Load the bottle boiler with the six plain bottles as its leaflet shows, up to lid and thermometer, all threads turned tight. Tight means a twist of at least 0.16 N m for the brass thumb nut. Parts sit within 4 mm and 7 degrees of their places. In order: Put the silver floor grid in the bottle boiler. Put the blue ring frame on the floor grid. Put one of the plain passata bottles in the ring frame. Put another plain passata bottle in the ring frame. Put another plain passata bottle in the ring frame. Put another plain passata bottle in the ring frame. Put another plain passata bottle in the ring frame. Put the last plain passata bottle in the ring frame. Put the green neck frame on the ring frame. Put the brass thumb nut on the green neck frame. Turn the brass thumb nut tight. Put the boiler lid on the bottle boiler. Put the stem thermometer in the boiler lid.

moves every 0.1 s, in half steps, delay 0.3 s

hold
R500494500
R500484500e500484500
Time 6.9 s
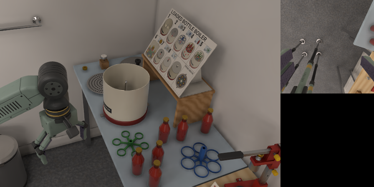C539 R453666390500600500576500565120e378648364

R500472500e498472500
R500474500e498470500
R500486500
hold
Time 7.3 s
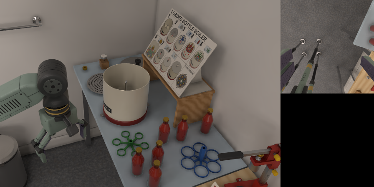C539 R453663390500600500576500565120e379647364

hold
hold
hold
B502501498
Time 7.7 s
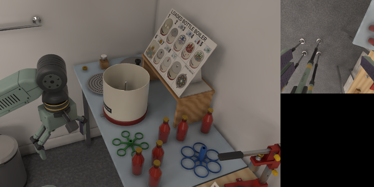C539 R453661390500600500576500565120e378643364

B506502494
B512504489
B517506484
B522508479
B527509475
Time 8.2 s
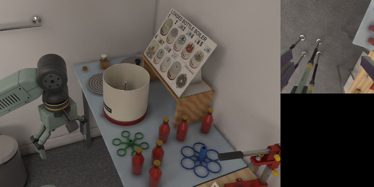C539 R453660390500600500577500564120e378643365

B533510470
B538512466
B541513462
B546515457
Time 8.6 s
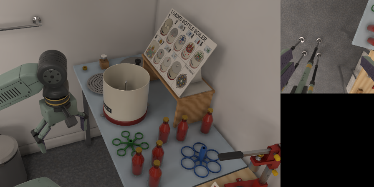C539 R453660396500600500580500560120e376643375

B550516453
B554517450
B558517446
B561518444
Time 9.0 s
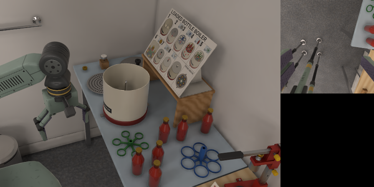C539 R452660406500600500586500550120e374643394

B565519441
B566520439
B568520437
B569520436
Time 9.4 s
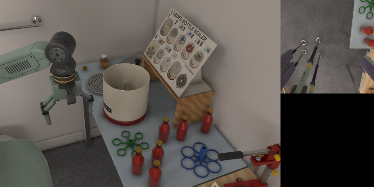C539 R453660421500600500593500536120e374643421

B571520434
B573521433
B574522432
B572521434
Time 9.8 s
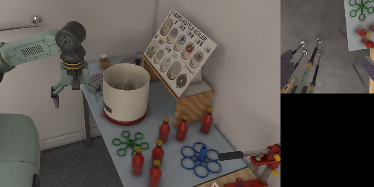C539 R457660437500600500598500519120e379643452

B573521432
B572521433
B570520435
B570520435
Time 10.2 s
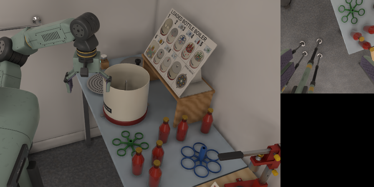C539 R465660454500600500600500499120e392643484

B567520438
B567520439
B562519443
B560518444
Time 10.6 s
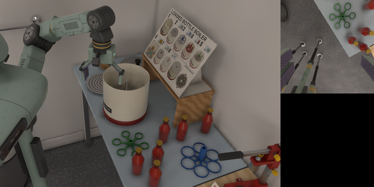C539 R476661469500600500598500479120e410643512

B556517448
B554516450
B550515454
B544514459
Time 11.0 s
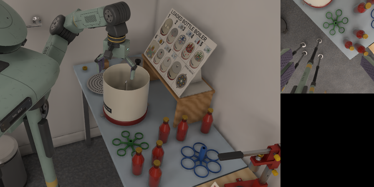C539 R488661480500600500593500463120e430643534

B540513463
B535512467
B531510471
B525509476
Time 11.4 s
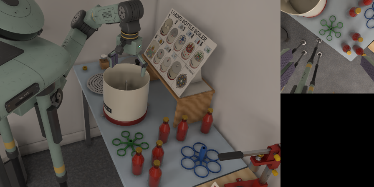C539 R498661487500600500587500450120e449643548

B520507481
B515505486
B510503491
hold
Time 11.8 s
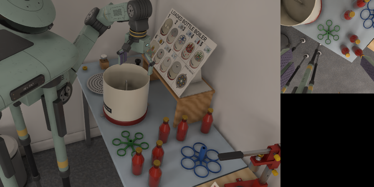C539 R506661490500600500582500443120e462643556

hold
hold
hold
hold
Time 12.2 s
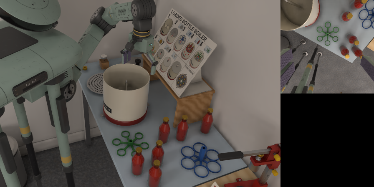C539 R508661492500600500580500441120e466643558

R495506514500498500500
R487514530498494500460
R477528555497486503460
R469538576497478503460
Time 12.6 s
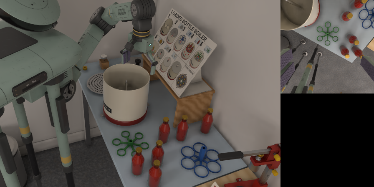C539 R508661491500600500580500441120e466643558

R462544590495472503460
R461544592495470503460e414546562
R461546594493466504460e389530552
R461548594493464504463e383530543
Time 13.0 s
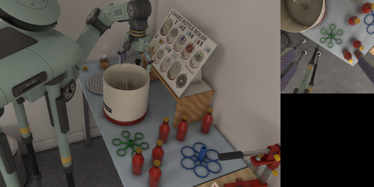C539 R504666502499600498586500449109e458649568

R460544590493464504500e383524529
R464544587493464504500e385522518
R465542585492462502500e389524511
R465542585492462502500e388514499
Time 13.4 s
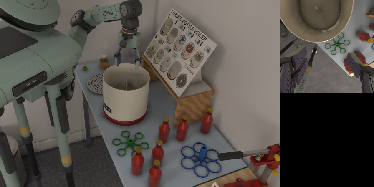C539 R495676522498600492596499471073e436657579

R465542585492462500500e397516492
R466540580494462499500e411524491
R468540580494462499500e411512481
R468540580494462499500e418510477
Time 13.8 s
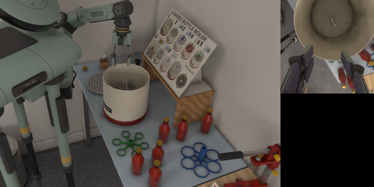C539 R489684538500599486600500495055e412662582

R466542580493462498500e430526482
R467546584493462498500e437542489
R467552584493464496500e443544487
R467556582493464496500
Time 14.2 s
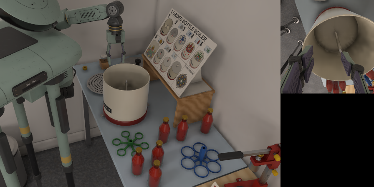C539 R481694557505598480597500526055e394666578

R465562583495464497500
R467568584495464497500
R468572580495466495500
R469574576497470495500
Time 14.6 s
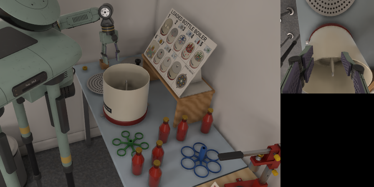C539 R474705575514596477586500551055e381675576

R471578567497474497500
R477576557499476496500
R485564539500482498500
R493542520500490498500
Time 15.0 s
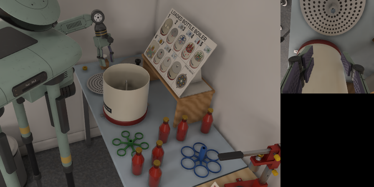C539 R467718590521595477573501569055e372686573

R499522506
R500508502502498500500
hold
hold
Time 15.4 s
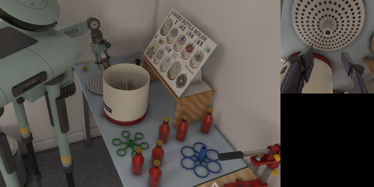C539 R463733601527594478561500579055e369694571

hold
hold
R498510500
R496522501
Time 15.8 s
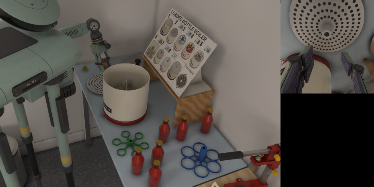C539 R463734601528594479560500580055e369695571

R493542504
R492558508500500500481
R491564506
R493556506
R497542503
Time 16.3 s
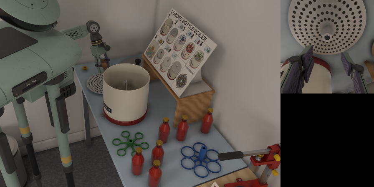C539 R462739602528594479561500580055e368697570

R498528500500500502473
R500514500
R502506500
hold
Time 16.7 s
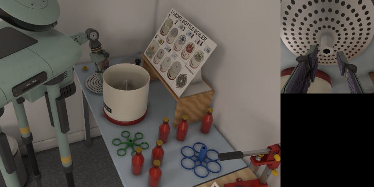C539 R461751603528594479561500580036e367703569

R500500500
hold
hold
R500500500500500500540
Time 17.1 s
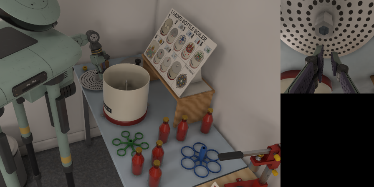C539 R461753603527594479561500580014e367704569

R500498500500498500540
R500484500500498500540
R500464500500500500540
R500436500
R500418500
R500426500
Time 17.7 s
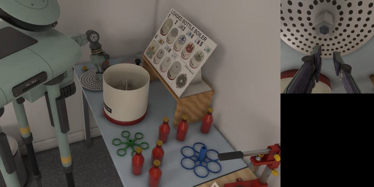C539 R461751603527594479560500580027e367703569

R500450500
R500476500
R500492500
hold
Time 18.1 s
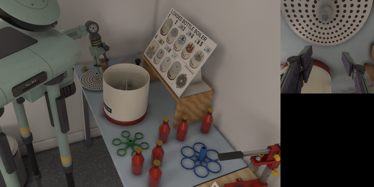C539 R461737603527594480560500580059e368696570

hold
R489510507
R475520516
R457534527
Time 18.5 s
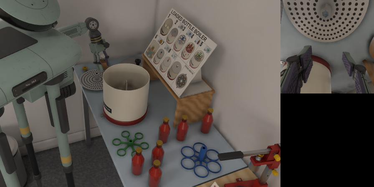C539 R461734603527594479560500580059e368694570

R448546533500500498477
R452558530
R465566523
R482556513
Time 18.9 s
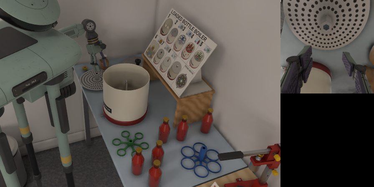C539 R455739607527594479560500580059e366697569

R495538505500500502466
R500520500
R500508500
hold
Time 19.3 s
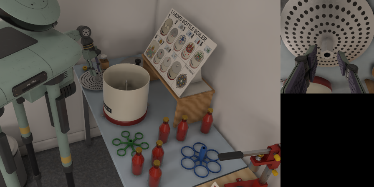C539 R448750611528594479560500580040e363703566

hold
R500486500
R501464498
R504430491
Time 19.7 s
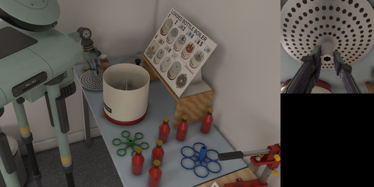C539 R448752611527594479560500580024e363704566

R507404486
R510390483
R514386480
R517386475
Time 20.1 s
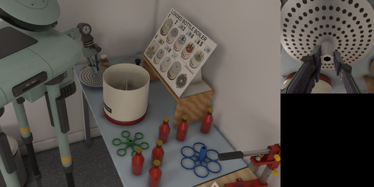C539 R449743610527594479560500580024e363701566

R517390475
R519388475
R520390472
R526396463
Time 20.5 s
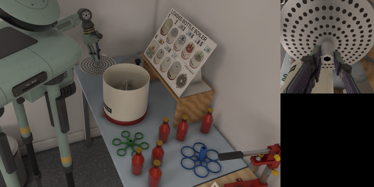C539 R452719605527594479560500580024e365689567

R532404455e520442499
R545424440e520446497
R556446425e520454499
R563472412e519468502
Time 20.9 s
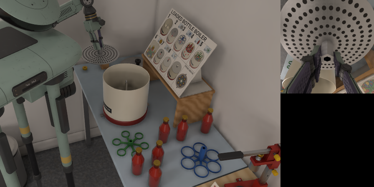C539 R457697598527594479560500580024e369676568

R564488410e522474505
R566498408e524476506
R566504409e529474507
R566508408e536478514
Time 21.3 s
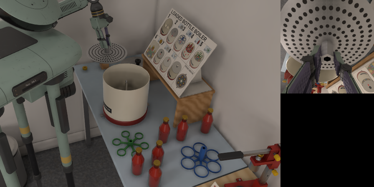C539 R469687582527594479560500580024e373666568

R566512409e550498529
R565516412e555502532
R558520420e559506531
R544516438e553514530
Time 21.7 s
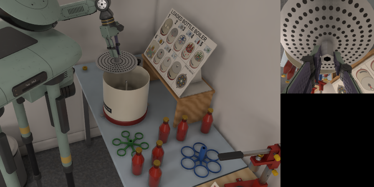C539 R483688562527594479560500580024e380660569

R530512462e536514522
R513506485e517508510
R503502495
hold
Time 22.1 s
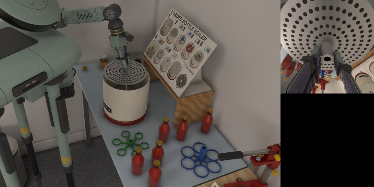C539 R494692547527594479560500580024e392661576

hold
R500512500
R500526500
R500538500
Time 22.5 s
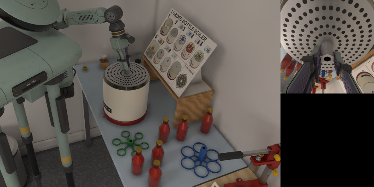C539 R495693546527594479560500580024e394662577

R500542500
R500542500
R498536500
R498536500
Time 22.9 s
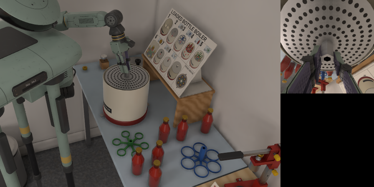C539 R495699546527594479560500580024e393665578

R500540500
R500554500
R500568500
R500576500
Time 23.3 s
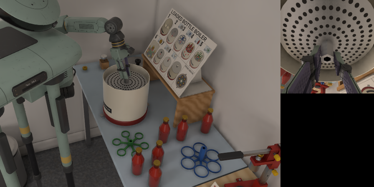C539 R495708546527594479560500580024e392668579

R500578498
R500578498
R500576500
R500570500
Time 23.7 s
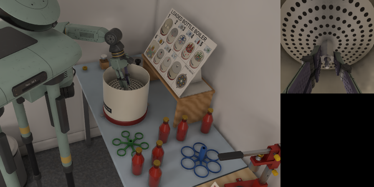C539 R495723546527594479560500580024e391674580

R500560500
R500542500
R500524500
R500510498
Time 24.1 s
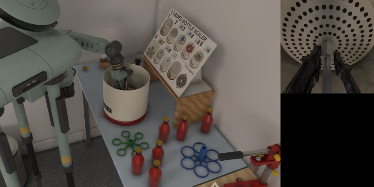C539 R495739546527594479560500580024e391681582

hold
hold
R500498500500500500510
R500498500500500500507
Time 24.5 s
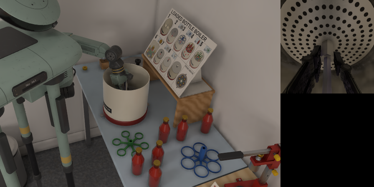C539 R495744546527594479560500580024e391684582

hold
hold
R498498500500500500509
R500486500
R500468500
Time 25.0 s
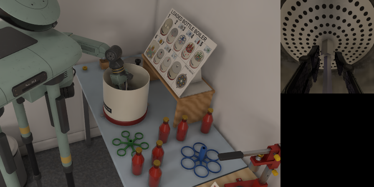C539 R495744546527594479560500580031e391684582

R500438500
R500414500
R500398500
R500394500
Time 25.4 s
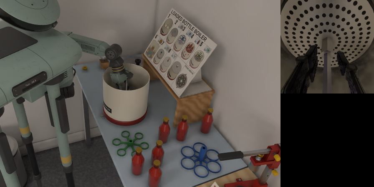C539 R495741546527594479560500580040e391683582

R500398500
R502406500
R508422492500504500500
R520442483500508502515
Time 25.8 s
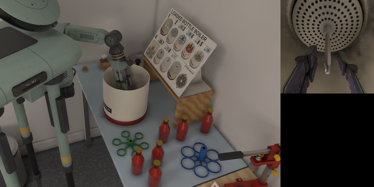C539 R495723546527594479560500580040e391674580

R542456463501514504500
R564468441503520505500e607468515
R575480428506522507500e632480517
R578492425505524505500e644500514
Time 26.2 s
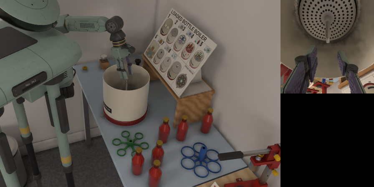C539 R496705545527594479562500579040e395666579

R578500425505524505500e643506504
R580506425507526504500e640502490
R579512427507526504500e636514483
R579516427507526502500e633516471
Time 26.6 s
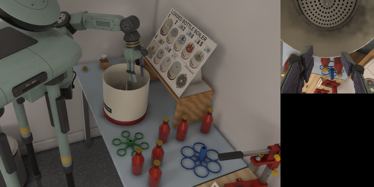C539 R511699530519596478574501568055e421662582

R579522429507526502500
R579524427509528502500
R577526427509528502500
R577526427509528502500
